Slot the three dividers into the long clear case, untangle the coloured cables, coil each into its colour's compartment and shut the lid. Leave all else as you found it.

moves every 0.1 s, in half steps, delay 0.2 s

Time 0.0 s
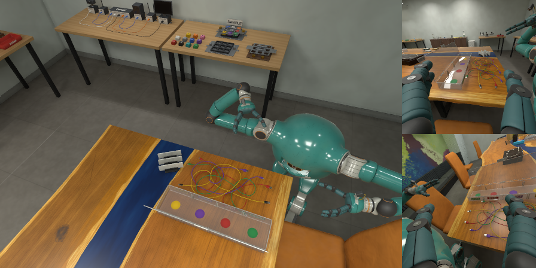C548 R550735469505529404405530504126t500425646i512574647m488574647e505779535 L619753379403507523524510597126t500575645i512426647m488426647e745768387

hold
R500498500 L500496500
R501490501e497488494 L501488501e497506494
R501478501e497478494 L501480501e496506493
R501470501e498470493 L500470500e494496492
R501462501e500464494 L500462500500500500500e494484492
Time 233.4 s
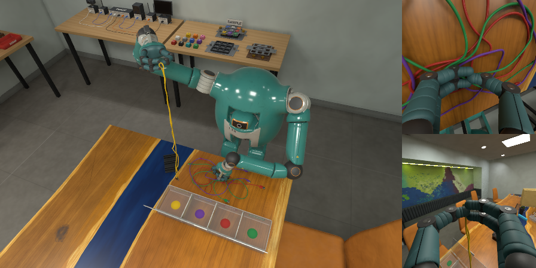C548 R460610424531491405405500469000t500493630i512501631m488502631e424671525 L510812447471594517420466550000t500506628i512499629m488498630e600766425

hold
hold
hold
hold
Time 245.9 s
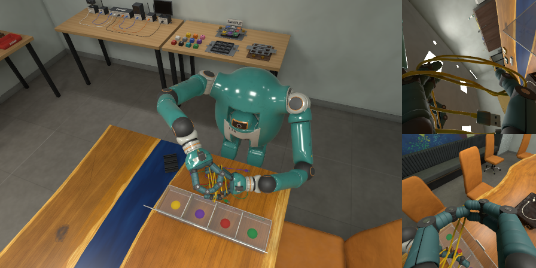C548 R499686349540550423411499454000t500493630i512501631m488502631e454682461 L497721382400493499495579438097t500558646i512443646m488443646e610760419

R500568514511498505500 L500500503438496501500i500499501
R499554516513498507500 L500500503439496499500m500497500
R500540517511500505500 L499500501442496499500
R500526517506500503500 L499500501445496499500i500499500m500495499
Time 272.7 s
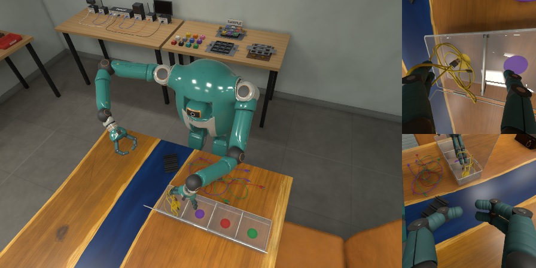C548 R393762455552564444427500432020t500481630i512518631m488518630e358699558 L463793402467593516584536460126t500575645i512426646m488426647e533761444

L499504504504492510500
L499502504504494507500
L499502501
hold
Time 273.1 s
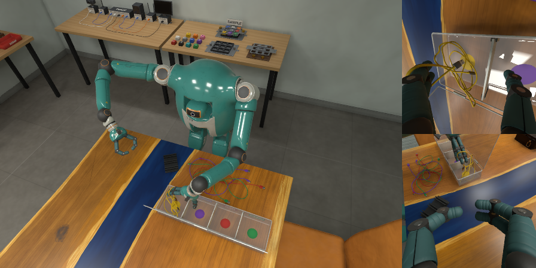C548 R393762455552564444427500432020t500481630i512518631m488518630e358699558 L463794403457589517583546467126t500575646i512426646m488426647e534764447

hold
hold
hold
Lm500499499
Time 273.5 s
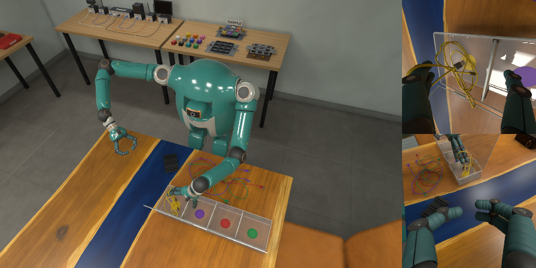C548 R393762455552564444427500432020t500481630i512518631m488518630e358699558 L462794403456588517582547469126t500575646i512426646m488426647e534764447

Lm500506502
hold
Lm500506502
Lm500506502
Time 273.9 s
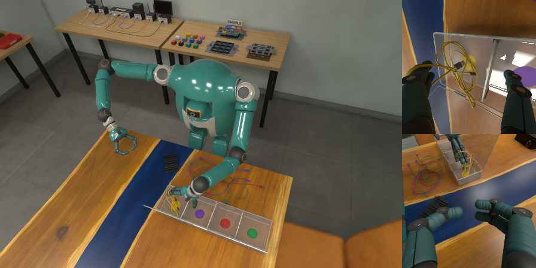C548 R393762455552564444427500432020t500481630i512518631m488518630e358699558 L462794403456588517582547468126t500575645i512426646m488428647e534764447

Lm500506502
Lm500506502
Lm500506501
Lm500506501
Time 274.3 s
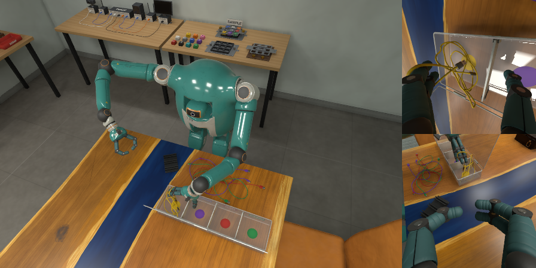C548 R393762455552564444427500432020t500481630i512518631m488518630e358699558 L462794403456588517582547468126t500575646i512426646m488435650e534764447

Lm500506501
Lm500506501
Lm500506501
Lm500506501
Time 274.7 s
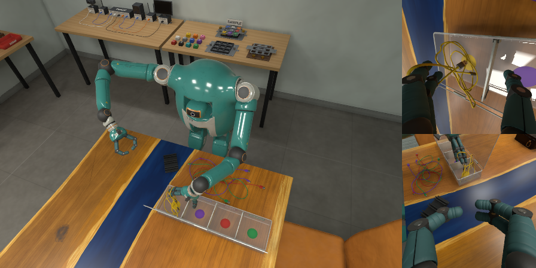C548 R393762455552564444427500432020t500481630i512518631m488518630e358699558 L462794403456588517582547468123t500575646i512426646m488442651e534764447

Lm500506501
Lm500506501
Lm500506501
Lm500506501
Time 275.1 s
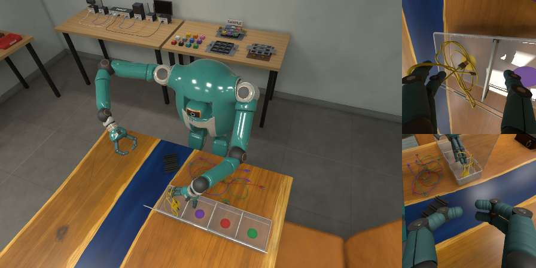C548 R393762455552564444427500432020t500481630i512518631m488518630e358699558 L462794403456588517582547468120t500575646i512426646m488449652e534764447

Lm500506500
Lm500506500
Lm500506500
Lm500506500
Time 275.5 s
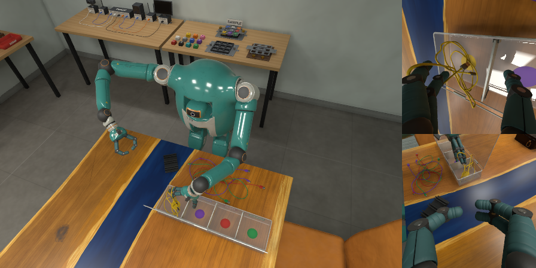C548 R393762455552564444427500432020t500481630i512518631m488518630e358699558 L462794403456588517582547468117t500575646i512426647m488455653e534764447

Lm500506500
Lm500506500
Lm500506500
Lm500506500
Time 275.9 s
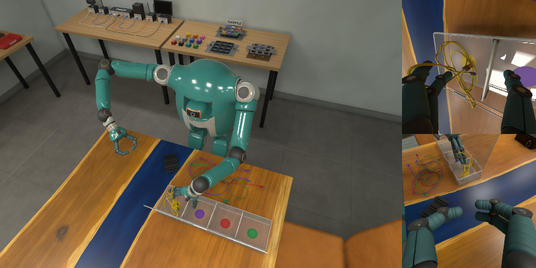C548 R393762455552564444427500432020t500481630i512518631m488518630e358699558 L462794403456588517582547468114t500575646i512426647m488461652e534764447

Lm500506500
Lm500506500
Lm500506499
Lm500506499
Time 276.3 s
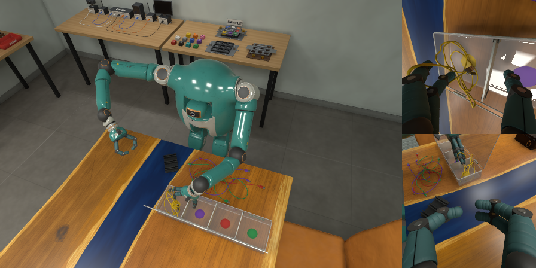C548 R393762455552564444427500432020t500481630i512518631m488518630e358699558 L462794403456588517582547468111t500575646i512426647m488467653e534764447

Lm500506499
Lm500506499
Lm500506499
Lm500506499
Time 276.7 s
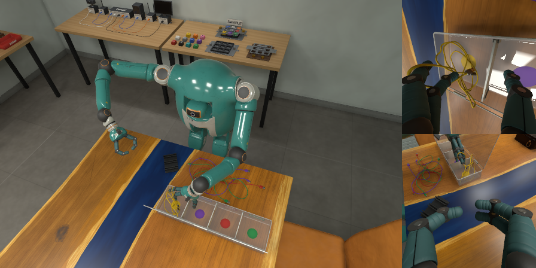C548 R393762455552564444427500432020t500481630i512518631m488518630e358699558 L462794403456588517582547468107t500575646i512426647m488474652e534764447

Lm500506499
Lm500506499
Lm500506499
Lm500506499
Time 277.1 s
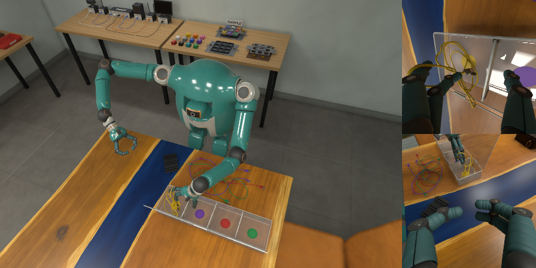C548 R393762455552564444427500432020t500481630i512518631m488518630e358699558 L462794403456588517582547468104t500575646i512426647m488481650e534764447

Lm500506498
Lm500506498
Lm500505498
Lm500505498
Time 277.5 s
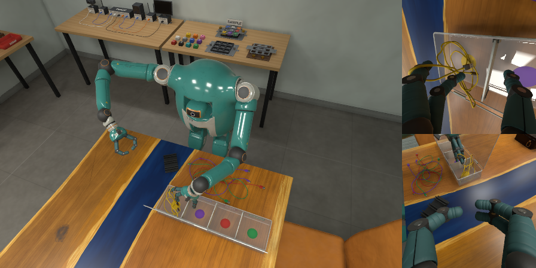C548 R393762455552564444427500432020t500481630i512518631m488518630e358699558 L462794403456588517582547468101t500575646i512426647m488488649e534764447

Lm500505498
Lm500505498
Lm500505498
Lm500505498
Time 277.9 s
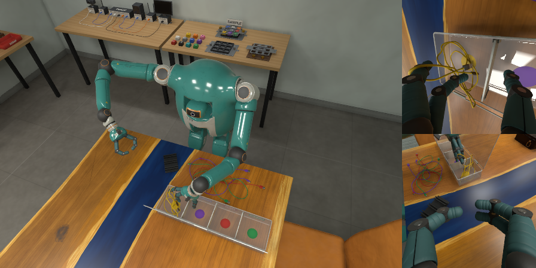C548 R393762455552564444427500432020t500481630i512518631m488518630e358699558 L462794403456588517582547468098t500575646i512426647m488493647e534764447

Lm500504498
L500498500499500499500m500503498
hold
L500496500499502496500m500502498
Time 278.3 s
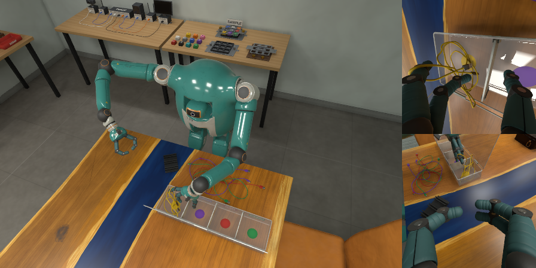C548 R393762455552564444427500432020t500481630i512518631m488518630e358699558 L462794403456588517583547468095t500575645i512426647m488499644e534764447

L501496499497502492500
L500494497496502490500m500502498
L500494497494504489500m500502498
L500492497494504486500
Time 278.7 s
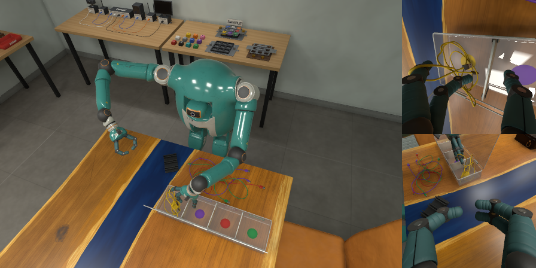C548 R393762455552564444427500432020t500481630i512518631m488518630e358699558 L463793403461591516584542467094t500575645i512426647m488501642e533763446

L501492499496504485500m500502498
L501490499494506483500
L500488497491506483500m500502498
L499488496491504483500
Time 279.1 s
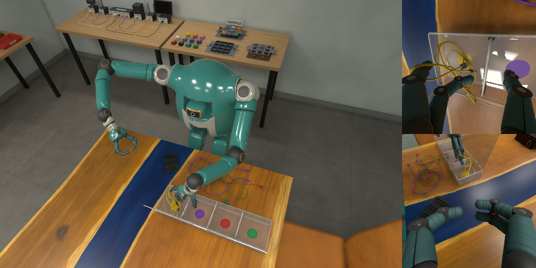C548 R393762455552564444427500432020t500481630i512518631m488518630e358699558 L463792402471595513587532462093t500575645i512426647m488503640e531759443

L500490497493504482500m500502498
L499488499491506480500
L497488500490506482500
L497488500491506483500m500501498e490472485
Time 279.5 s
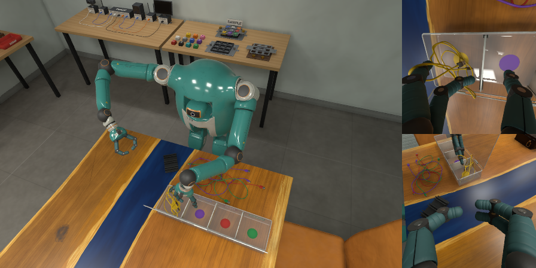C548 R393762455552564444427500432020t500481630i512518631m488518630e358699558 L463789401485599508589517457092t500575645i512426647m488505638e527754441

L496488499491506483500e494466480
L497490497493504485500m500501498e493470485
L497492500494504486500m500501498e489476489
L497490500493504487500m500502498e489478492
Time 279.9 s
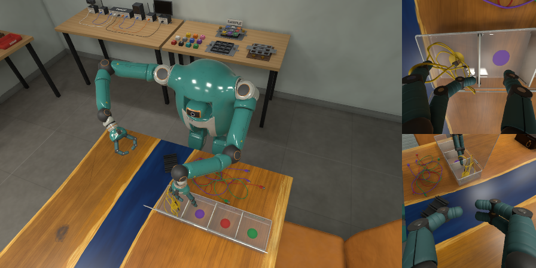C548 R393762455552564444427500432020t500481630i512518631m488518630e358699558 L463787401498600501588502452092t500575645i512426647m488506636e525748438

L497490500493504487500e490478493
L497494500494504489500m500501498e493480493
L497496500494504492500m500501499
L497498500497502494500e497486494
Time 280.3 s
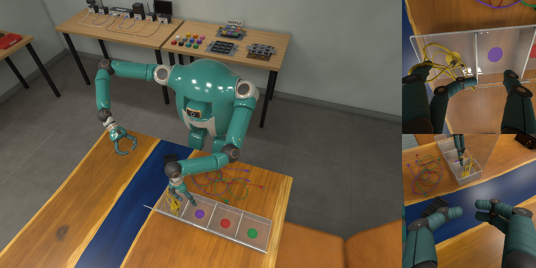C548 R393762455552564444427500432020t500481630i512518631m488518630e358699558 L463785401508600495586491450091t500575645i512426647m488508634e523743436

Le500486494
L500498500499500499500
hold
hold
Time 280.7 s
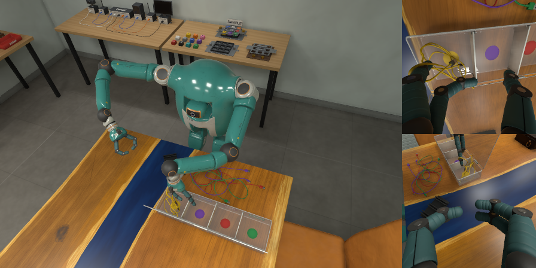C548 R393762455552564444427500432020t500481630i512518631m488518630e358699558 L462784401512599493585486449091t500575645i512426647m488508633e522741435

hold
L500498500499500499500
L501496499499500496500e500488494
L504494499496500490500e497480492
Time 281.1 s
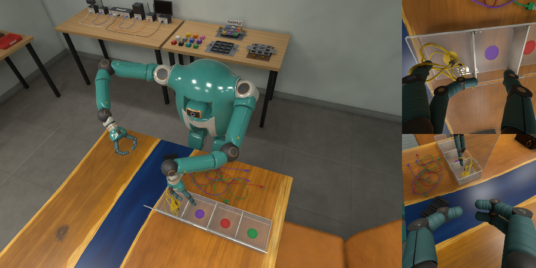C548 R393762455552564444427500432020t500481630i512518631m488518630e358699558 L462784401512599492585486449091t500575645i512426647m488508633e522741435

L506492497493500487500
L506492497491500486500e490474496
L506490497488500483500e487466493
L507488496488500480500e483464495
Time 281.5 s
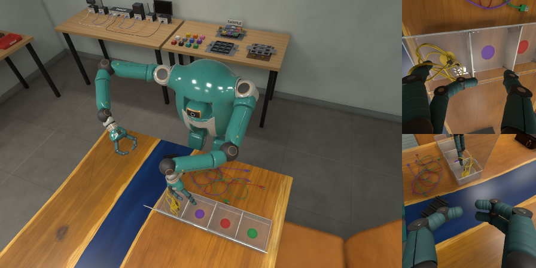C548 R393762455552564444427500432020t500481630i512518631m488518630e358699558 L463783400519597488583477450091t500575645i512426647m488508633e521736433

L506492500490500479500e480470497
L504488499490500482500e479468499
L504490499490500482500e479470502
L504492499490500485500e480476503
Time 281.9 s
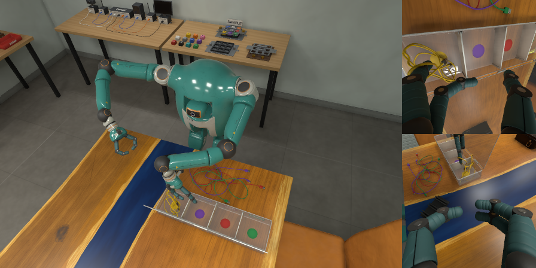C548 R393762455552564444427500432020t500481630i512518631m488518630e358699558 L465780399534592480579461452091t500575645i512426647m488508633e517729433

L503496500491500486500e482484505
L501494499494500492500
L500496500497500494500e490486502
L500494500e493484499
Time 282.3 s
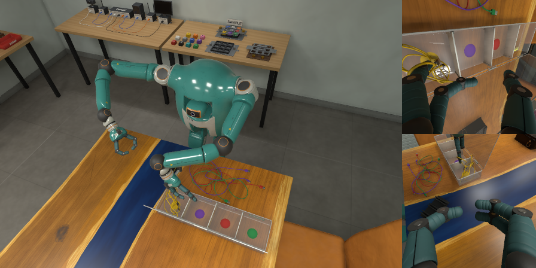C548 R393762455552564444427500432020t500481630i512518631m488518630e358699558 L466779399544586473574449456091t500575645i512426647m488508633e513725433

L497488500e497484497
L499484501e499482496
L499480501e499478496
L496474501e499472496
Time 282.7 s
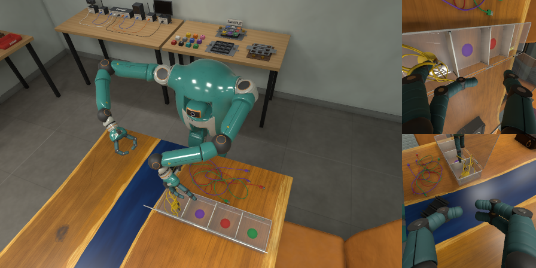C548 R393762455552564444427500432020t500481630i512518631m488518630e358699558 L466777399545585473573447456091t500575645i512426646m488508633e512721433

L497474503e497470497
L499476501e497472497
L499482501e499478499
L499492501e499490499
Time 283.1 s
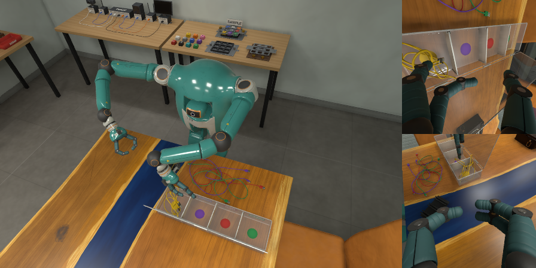C548 R393762455552564444427500432020t500481630i512518631m488518630e358699558 L465771399545585473573447456091t500575645i512426647m488508633e512715432

hold
hold
hold
hold
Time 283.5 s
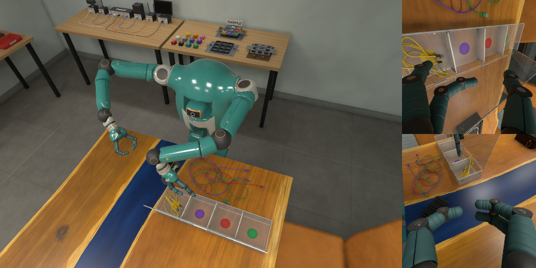C548 R393762455552564444427500432020t500481630i512518631m488518630e358699558 L465770399545585473573447456091t500575645i512426647m488508633e512714432

hold
hold
hold
hold
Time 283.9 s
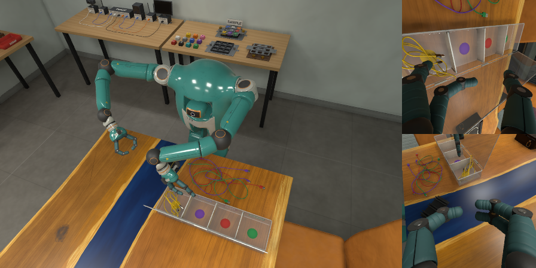C548 R393762455552564444427500432020t500481630i512518631m488518630e358699558 L465769399545585473573447456091t500575645i512426647m488508633e512714432

hold
hold
hold
hold
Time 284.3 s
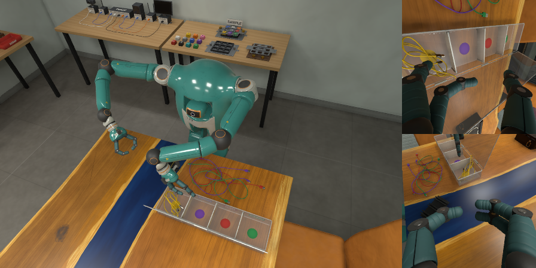C548 R393762455552564444427500432020t500481630i512518631m488518630e358699558 L465769399545585473573447456091t500575645i512426647m488508633e512714432

hold
hold
L504508482493500507500e515494493
L509518462488502516500e532490484
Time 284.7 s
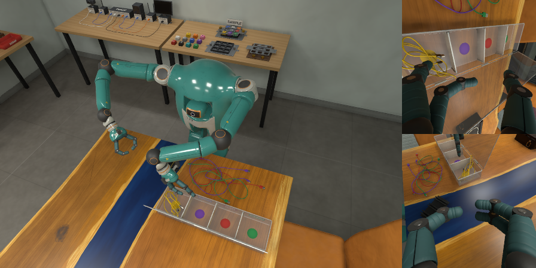C548 R393762455552564444427500432020t500481630i512518631m488518630e358699558 L465769399545585473573447456091t500575645i512426647m488508633e512714432

L512524450485502519500e544496481
L512528447483502523500
L511528446482502524500
L511526449482502521500
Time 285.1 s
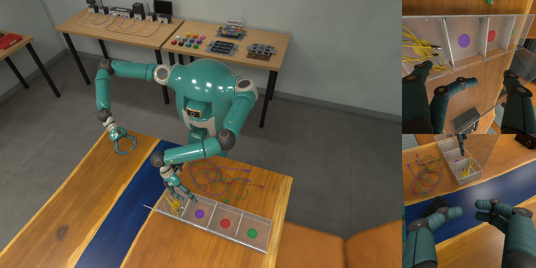C548 R394762455552564444427500432020t500481630i512518631m488518630e358699558 L467774391535587464578452460091t500575645i512426647m488508633e520713428

L508532466489502514500
L504536484494502509500
L500534497
L497532506
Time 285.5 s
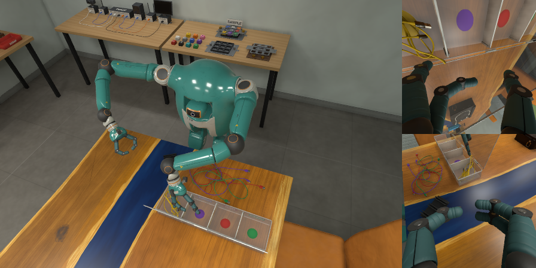C548 R394762455552564444427500432020t500481630i512518631m488518630e358699558 L468780382523586455584459463091t500575645i512426647m488508633e527717427

L497528511
L499524516
L496524518
L495522520
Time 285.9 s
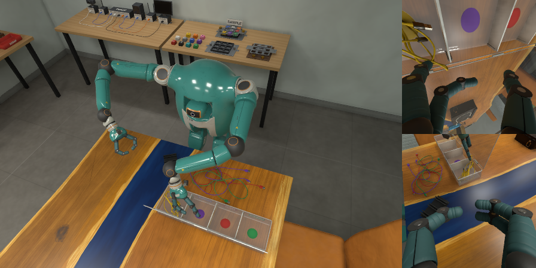C548 R393762455552564444427500432020t500481630i512518631m488518630e358699558 L468787383522586454584460464091t500575645i512426647m488508633e526721427

L495522520
L496522516
L497522514
L496520516
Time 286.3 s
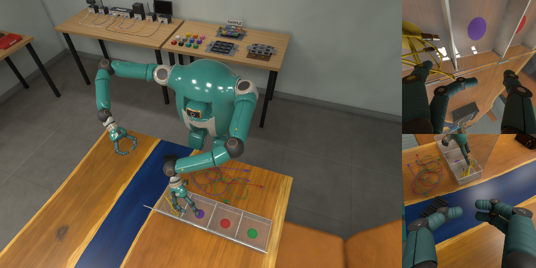C548 R393762455552564444427500432020t500481630i512518631m488518630e358699558 L467792387522586454584460464091t500575645i512426647m488508633e526724428

L495518514
L496516513
L497510509
hold
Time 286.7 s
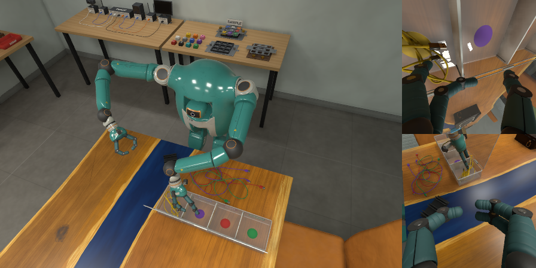C548 R393762455552564444427500432020t500481630i512518631m488518630e358699558 L466796390522586454584460464091t500575645i512426647m488508633e525726429

hold
hold
Rt500506500i500495500m500495500 L499480504t500491500i500509500m500475498
L496460507t500488500i500512500m500474497
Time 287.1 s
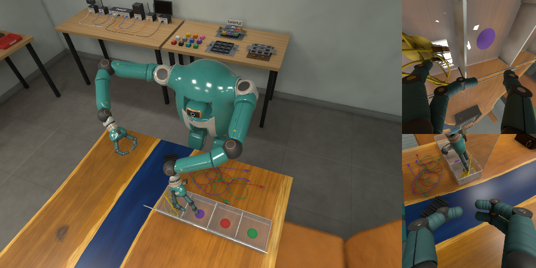C548 R393762455552564444427500432020t500481630i512518631m488518630e358699558 L466797391522586454584460464091t500575645i512426647m488508633e525727429

Ri500495500m500495500 L495448511t500486500i500511500m500478498
R501500499t500503500i500495500m500495500 L493446513t500483499i500511499
R510504490501504501500t500503500i500495500m500495500 L496438510t500480497i500511500
R518508479506508503500t500503500i500495500m500495500 L497430509t500482494i500511500
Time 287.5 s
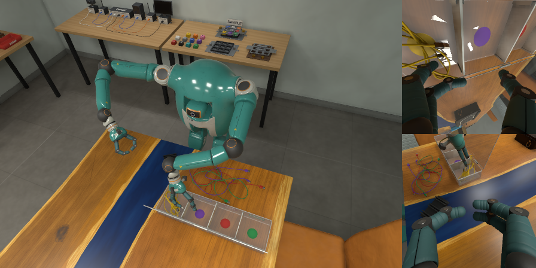C548 R393762455552564444427500432010t500486630i512513631m488513630e358699558 L465788393521586454584460464082t500561646i512439647m488485631e525722428

R529510467510512504500t500504500i500495500m500495500 L497420511t500486490i500512499
R539512457511516505500t500504500i500495500m500495500 L503416511500498500500t500488488i500512496
R546516450511520505500t500504500 L514428511507486507500t500489490i500512491
R549516444511520505500t500500499i500499499m500500499 L524448512514474517500t500492494i500514486
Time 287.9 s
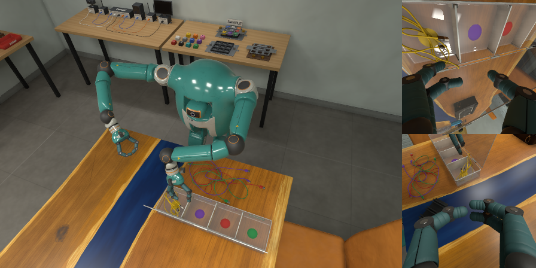C548 R398764450547568444422502437000t500490630i512507631m488507631e357701550 L464772395521586454584460464054t500539638i512453646m488482631e527713426

R549516444514520505500t500502498i500497498m500498499 L530468509520460525500t500494497i500511488
R546516444514522505500t500505497i500495498m500496498 L531482508524450529500t500496499i500510493e547486492
R546516444513524507500t500507496i500494497m500494497 L534492508526446531500t500496500i500509498e556490491
R546514444513522507500 L537494508526446534500t500496500i500511499e568508493
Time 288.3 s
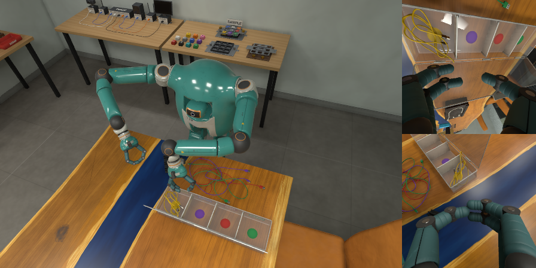C548 R409768438536575445414504449000t500493629i512504630m488504630e359703533 L470762398517594470595476481035t500528630i512470632m488482631e535710424

R547518446513522507500t500502499i500498499m500498499 L541502509527446535500t500492500i500506500e576524496
R547514443513522507500t500499501i500500501m500500501 L543496508526446534500t500495500i500505500
R550518446514522505500 L544502512527446532500t500496500
R549516444511522505500 L544502512526446534500t500501499i500501499m500501499
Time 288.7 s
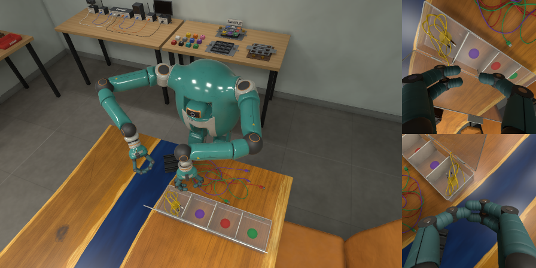C548 R419771425523582447407504464000t500495628i512502630m488503629e365706513 L477761401500600493598501520024t500522630i512480631m488482631e551713424

R549516444511520505500t500501500 L544502512526446534500t500499499i500503499m500502499
R550518446514520505500i500500499 L544502512526448534500t500501500i500501500m500500499
R549518447513520507500 L544502512526448534500t500498499i500502499m500501499e594536535
R547520448511520505500 L544504512527446535500t500499500i500499500m500499500
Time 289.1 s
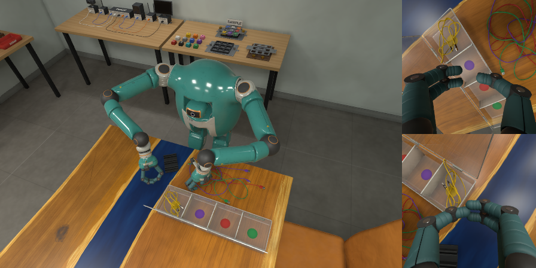C548 R429775413512587453402503480000t500493629i512503631m488503630e378709494 L486761404475597507579516560021t500521629i512482630m488483630e572720428

R540522456507514504500t500501499 L545504513527446535500m500499501
R535520461506508503500 L544502515526448534500i500499501
R533520466 L541502515526448534500
R532522467 L541504515527448532500
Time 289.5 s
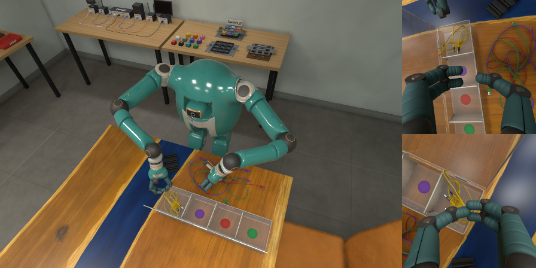C548 R438780402503591459400500492000t500494629i512503630m488503630e392712482 L496762407447584509543517589020t500520629i512482630m488483630e593726439

R531524468 L537504514524454529500
R531522468 L530502512519462524500
R528520471 L520502508512474517500
R525518477 L510502504506486508500
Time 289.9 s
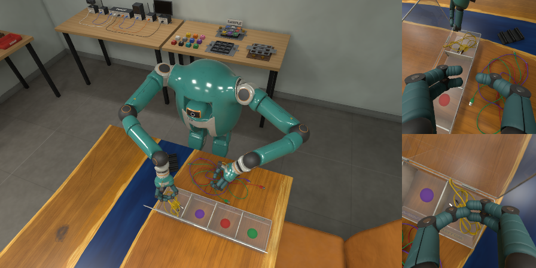C548 R445785395503592460400500493000t500494629i512503630m488503630e402716476 L504762409427569500505504600020t500520629i512482631m488482631e609726453

R513512487 L503502500503496503500
R504504496 L500500500
hold
hold
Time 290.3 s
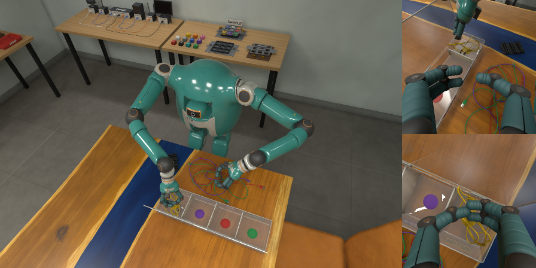C548 R450788390503592460400500493000t500494629i512503630m488503630e408718474 L506762410424565496495500600020t500520629i512482631m488482631e611725455

R501518496
R504536493
R507542496
R506538500
